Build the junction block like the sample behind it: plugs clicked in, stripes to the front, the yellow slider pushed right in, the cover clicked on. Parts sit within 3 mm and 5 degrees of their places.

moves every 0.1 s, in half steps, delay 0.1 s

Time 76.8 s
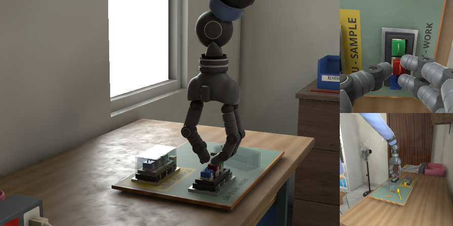C512 R523581517500600499590499457009t500483677i515515677m485514676e582446598

R500528500502500501500
Ri500502503
Ri500505504m500508505
hold
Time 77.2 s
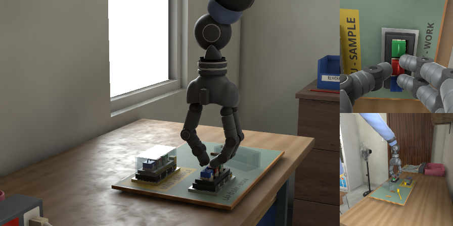C512 R523583517501600500590499457007t500483677i515513676m485512676e581447597

Ri500506504m500509505
R502514501i500507504m500510505
R502510501i500508504m500511505
R502500501501504503500m500511505
R505490504503508503500t500499500i500509503m500513504e505490497
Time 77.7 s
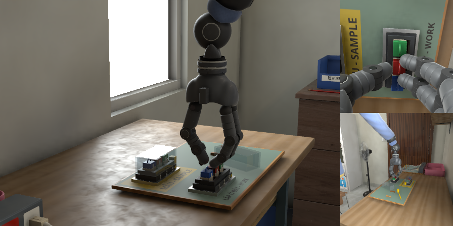C512 R522582518501600500590499456009t500483677i515514678m485514678e582447597

R510480507505518506500t500490500i500518502m500521502
R515472511507530511500t500482500i500521499m500529499
R522474517508544515500t500475500i500521498m500521497
R527486521509554518500t500477499i500517497m500515497
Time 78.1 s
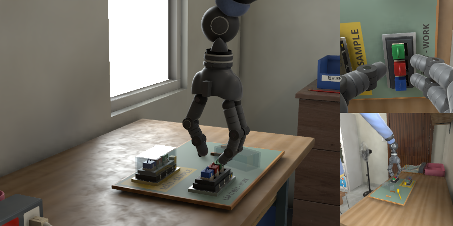C512 R524578520495600503581506442042t500471677i515533680m485537680e583444599

R532496525509560518500m500506498e503494499
R532498525510562520500
R532498525508562521500t500498500i500502500
R534500525507564525500
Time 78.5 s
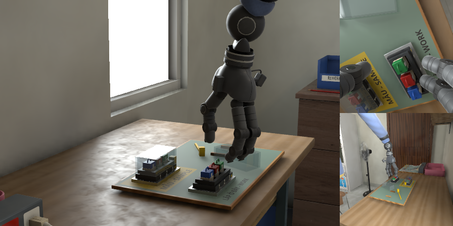C512 R530577525485598514547520414071t500452676i515546678m485547678e585441600

R533500527504564527500e500498487
R532500525504562528500e501494477
R532498525501560530500e513470458
R532498525500560532500e516466449
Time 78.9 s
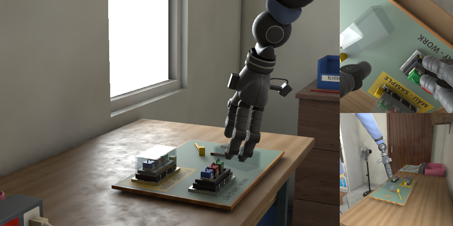C512 R537578532475593525500526403072t500452676i515546678m485547678e585440598

R533498527498560533500e509478457
R533500527497558537500e516472444
R531502529495556536500e518470436
R529500526495554536500e509486444
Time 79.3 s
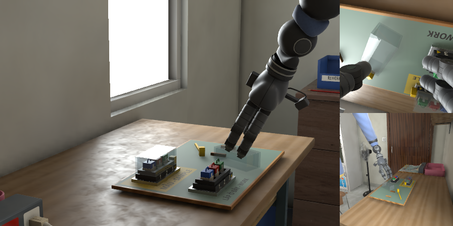C512 R543577538465586536454518413072t500452676i515546678m485547678e589433588

R524500522494546532500e498504461
R520502517496536526500
R515502513499524516500
R508502507499514510500
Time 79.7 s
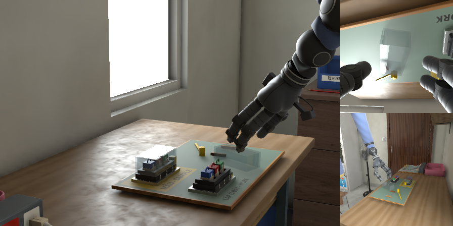C512 R547578543460580545428502431072t500452676i515546678m485547678e590431579

hold
hold
hold
R499504502t500505500i500495500m500495500
R494510506
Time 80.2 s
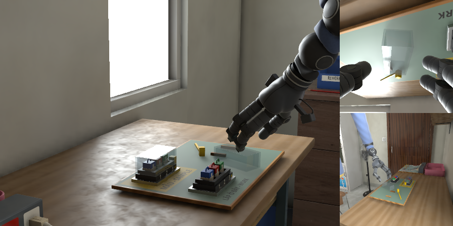C512 R548578544459579546425500434072t500452676i515546678m485547678e589432577

R488520513t500505500i500495500m500495500
R484528518t500503500
R483532520t500512498i500491499m500491499
R486530519t500504500i500497500m500497500
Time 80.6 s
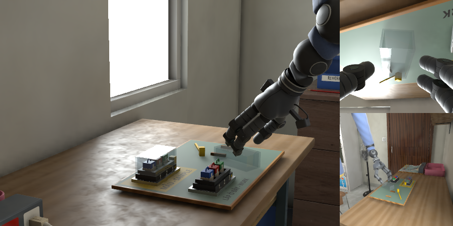C512 R545582546459579546425500434062t500457676i515542678m485542678e587435578

R488526517t500499500i500501500m500500501e488522505
R489524513t500494501i500504500m500503500
R491516508i500503500m500502500
R494510505
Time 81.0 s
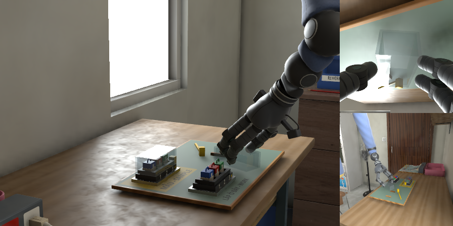C512 R542589550459579546425500434057t500460676i515540678m485540678e585439580

hold
hold
R503498499
hold
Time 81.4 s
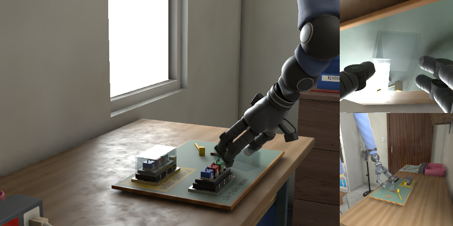C512 R541590551459579546425500434059t500458676i515541678m485540678e584441580

hold
hold
Rt500505500i500495500m500495500
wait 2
Rt500505500i500495500m500495500
Rt500505500i500495500m500495500
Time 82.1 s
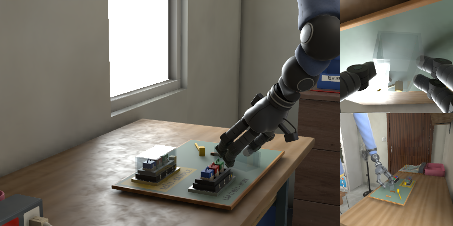C512 R541590551459579546425500434051t500463676i515536678m485536678e584441580

Rt500505500i500495500m500495500
Rt500502500i500499500m500499500
Rt500507498i500496499m500495499
Rt500512497i500492498m500492498
Rt500513496i500491497m500490497
R501494498t500514496i500489497m500489497
R501490498i500490498
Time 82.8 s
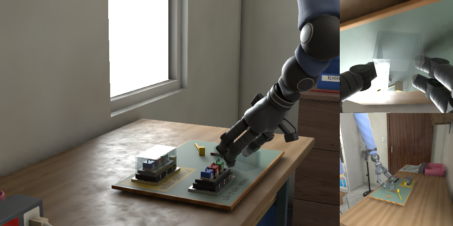C512 R541590551459579546425500434045t500466676i515533678m485533678e584441580

R501484503t500513497
R501478509500494500500
R502472526500484500500
R501472549500470500500e525466575
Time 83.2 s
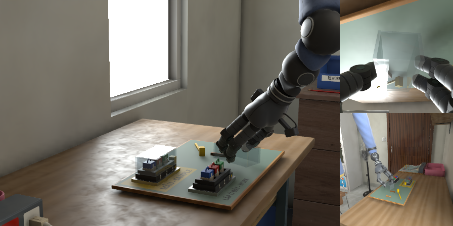C512 R541587552458579545427500431045t500466676i515533678m485533678e585439582

R499478569500460500500e536456593
R498484579500454500500e540460618
R499492582500450500500e544468633
R501498584500450500500e554466635
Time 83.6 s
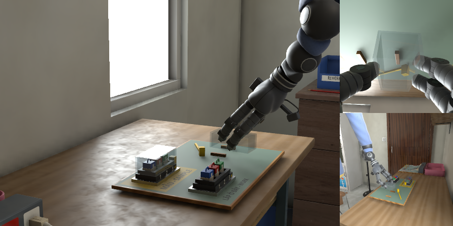C512 R541584566447579531450500413045t500466676i515533678m485533678e592430600

R501500582500450500500e565466634
R500502571500454500500e562490648
R500508554498464499500e546534666
R499514535498478499500e526560644
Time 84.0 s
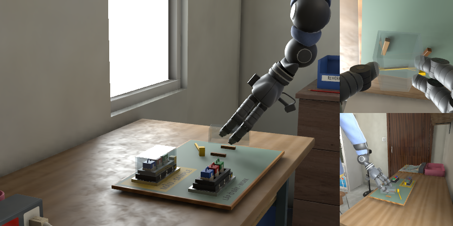C512 R540584582439578512482501402045t500466676i515533678m485533678e604424627

R499518516e506560592
R500518500e494550551
R502514494e491544535
R501508496e494538534
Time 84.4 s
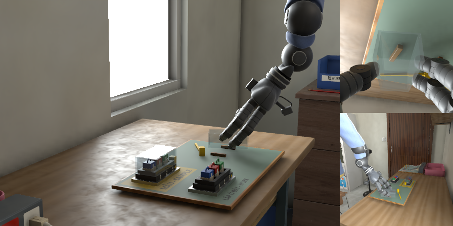C512 R540588585439579507489500401045t500466676i515533678m485533678e607434647

R503508499e494536532
Rt500507499i500495499m500495499e498528527
Rt500501500i500499500m500499500
Rt500499500i500502500m500502500
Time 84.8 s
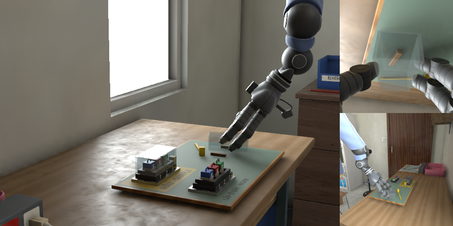C512 R540590586439579507489500401046t500465677i515534678m485533678e606440652

Rt500498500i500503500m500503500
Rt500496500i500504500m500504500
Rt500493500i500506500m500506500
hold
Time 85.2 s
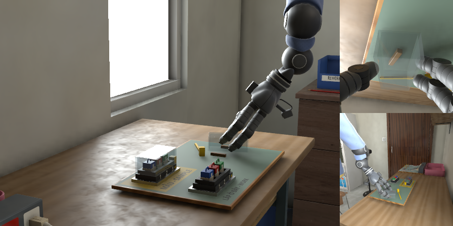C512 R540590585439579507489500401052t500462677i515537678m485537678e606441653

R501498498
hold
hold
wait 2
R505492497500498500500e505510518
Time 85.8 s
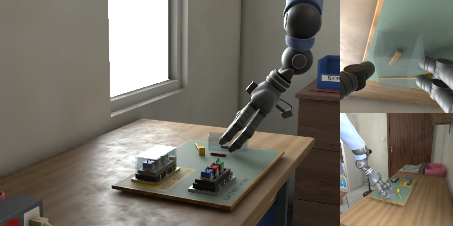C512 R540590585439579507489500401061t500457677i515541678m485541678e606441653

R512484495e510514528
R518474495499502497500e514516536
R520466490497506495500t500504500i500496500m500496500e515520538
R512462483493514489500t500505500i500495500m500495500e511520533
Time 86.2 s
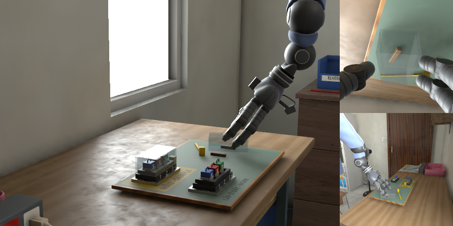C512 R543586585440579507488499401061t500457677i515541678m485541678e608442657

R497464476486524483500t500505500i500495500m500495500e503520522
R474470469479538474500t500505500i500495500m500495500e492512499
R457480463475548467500i500498500m500498500e479510481
R442490458472554462500t500507498i500495499m500495499e467516466
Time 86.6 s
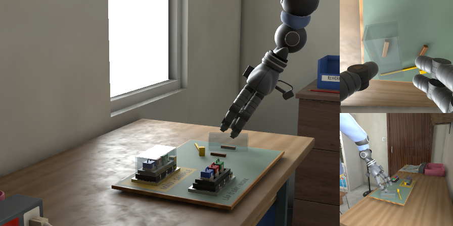C512 R540580580453588508467491406050t500463677i515535678m485535678e608445660

R435494459473558458500t500503500i500498500m500498500
R435498459477558459500t500500501i500499500m500499500
R441498462482556463500t500498501
R451502468489546469500
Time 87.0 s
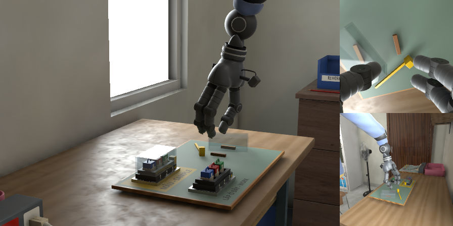C512 R528580572483598504430491429045t500466677i515533678m485533678e600449651

R464502474491534476500e461532458
R480504483494522486500
R490504493498512493500
R497502497501504498500
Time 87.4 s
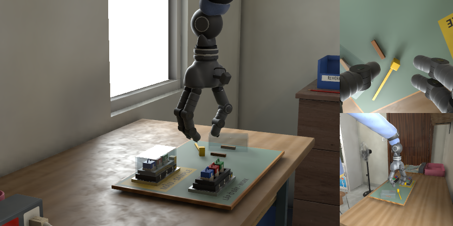C512 R522581568500600500415500448045t500465677i515533678m485533678e592455643

hold
hold
hold
R501500498t500509500i500492500m500492500
R501502498t500513500i500488500m500488500
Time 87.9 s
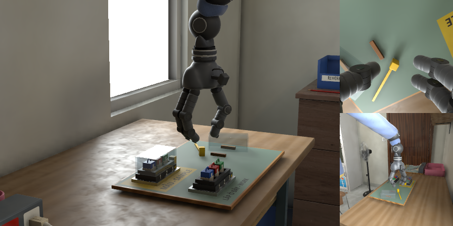C512 R521582568500600500414500448045t500465677i515533678m485533678e591456642

R503506497t500513500i500488500m500488500
R503508497t500506500i500494500m500495500
R503510497t500504500i500495500m500495500
R503510499500498500500t500503499i500498500m500498500
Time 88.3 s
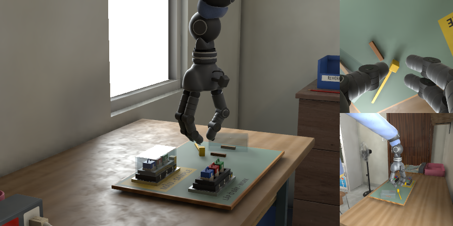C512 R521583568500600500414500448021t500478677i515522678m485522678e590457642

R503514499t500507498i500496499m500495499
R501516498t500502499i500499499m500499499
R501522496t500499500i500499500m500499500
R501526496t500497501
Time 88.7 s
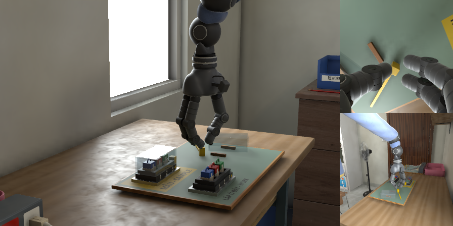C512 R521586568500600500415500448013t500483676i515519677m485519677e590459642

R503522499
R503512499
R503504499
hold
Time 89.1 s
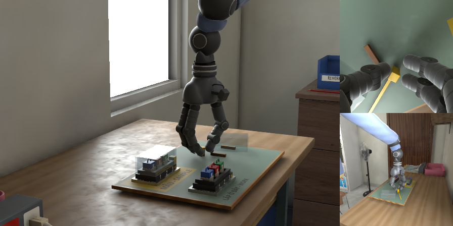C512 R521591568500600500415500448016t500481676i515519678m485519678e588462643

hold
Rt500504500i500496500m500495500
hold
Rt500504500i500495500
Rt500504500i500495500m500495500
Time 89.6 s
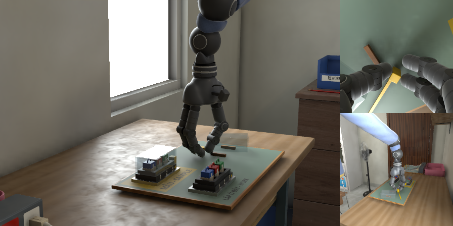C512 R521591568500600500415500448012t500482676i515518678m485517678e588462643

Rt500499500i500495500m500501500
Ri500495500m500500499
Ri500495500m500500499
Rt500501500i500498500
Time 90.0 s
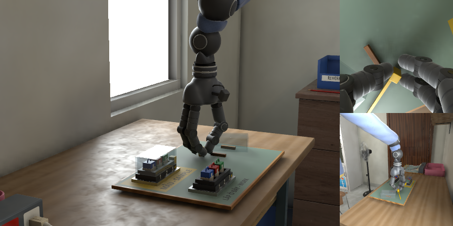C512 R521591568500600500415500448007t500484677i515511678m485516678e588462643

Rt500504499i500499499m500497499
Rt500507498i500498499m500495499
Rt500508497i500497498m500493498
hold
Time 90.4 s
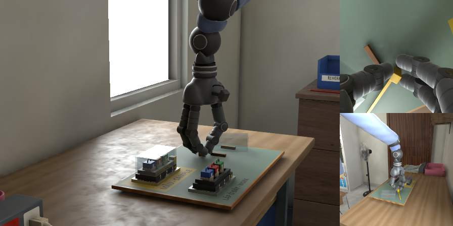C512 R521591568500600500415500448004t500485676i515508677m485515678e588462643

R501496496i500497499m500492498
R501492496500498500500m500492497
R503486497500490500500e503488497
R508482496499478502500m500491497e507482498
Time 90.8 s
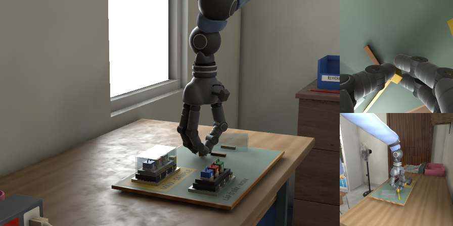C512 R521591568500600500415500447001t500487676i515505676m485515678e588462643

R513482492499464502500e508478496
R518484491499450502500
R521488488500438500500
R521494488500430500500e506476489
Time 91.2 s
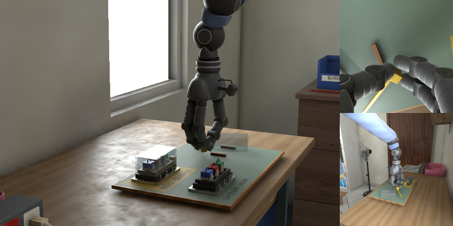C512 R524588566499600500430499428001t500487676i515505676m485515678e590457642

R523496488499426502500e507474490
R525498487499426502500e509476492
R525496487499426502500e507478492
R523496486499424502500e507478492
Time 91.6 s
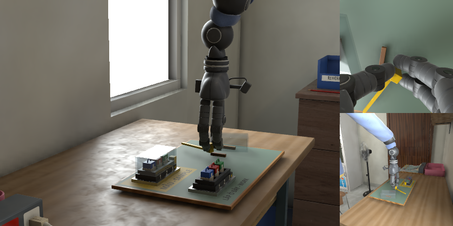C512 R528587564498600499475498403000t500487676i515505676m485515678e592451640

R523498486499426502500e507480492
R523500486498426499500e507480490
R523496486498424499500
R523496486497426501500
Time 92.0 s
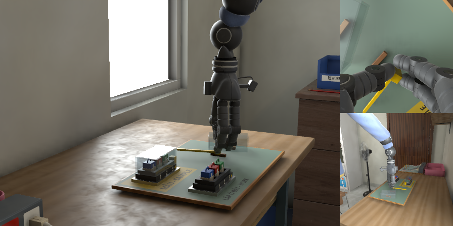C512 R533587562498600497529498404000t500487676i515505676m485515678e594446638

R523498486497426501500
R523498488498426499500e504478482
R523498486498426499500e505474477
R523496486498426499500e504482482
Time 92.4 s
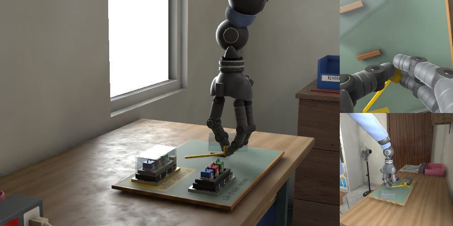C512 R537588559500600495575497434000t500487676i515505676m485515678e596441635

R523500486498426499500e496510505
R521500488498430499500e494514506
R518504491498440499500
R516502490500454500500t500504499m500490496
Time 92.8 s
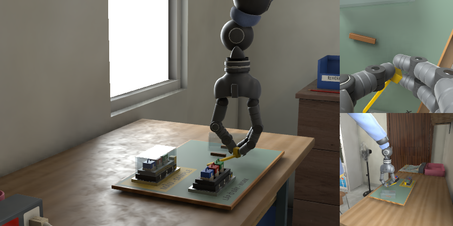C512 R542588557503600495598496480000t500487676i515505676m485515678e596439634

R511502491500468500500
R508502494500482500500
R503502499500492500500
hold
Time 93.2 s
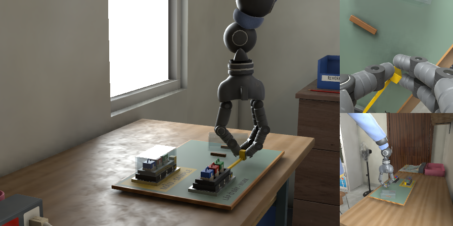C512 R544589556504600495600496506001t500486676i515505676m485514678e596438631

R501498498
hold
hold
R501498496
R500498494
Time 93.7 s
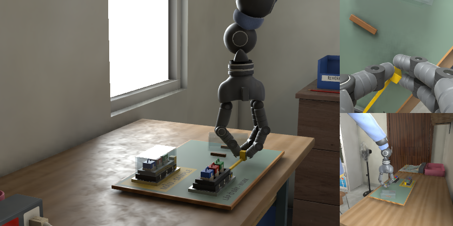C512 R544589556504600495600496507001t500486676i515505676m485514678e596438631

R499500491499498502500
R499500491
R499500489499498502500
R497498489
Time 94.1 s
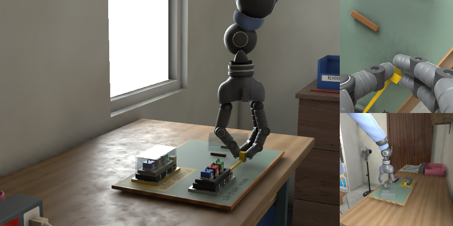C512 R544589554504600495600497508001t500486676i515505676m485514678e595439631

R495498488
R495498488
R499498489
R501498492
